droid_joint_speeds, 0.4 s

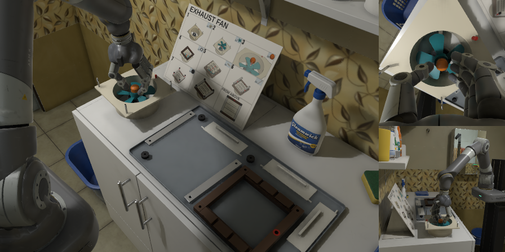R joints -44 41 -18 90 -6 59 64, 590 291 93, 4 -6 -100, 55 -83 7, 39, tips 0 -32 176, 30 29 178, 0 31 178, -30 29 178. Torso joints 783. Camera 26 -464 809, 53 47 -71, 65 -76 -2

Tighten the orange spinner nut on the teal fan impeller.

[0.41, -0.12, 0.53, 0.13, -0.30, -0.23, -1.72, 0.74, 0.000, 0.000, 0.000, 0.000, 0.000, 0.000, 0.000, 0.000, 0.000, 0.000, 0.000, 0.000, 0.000]
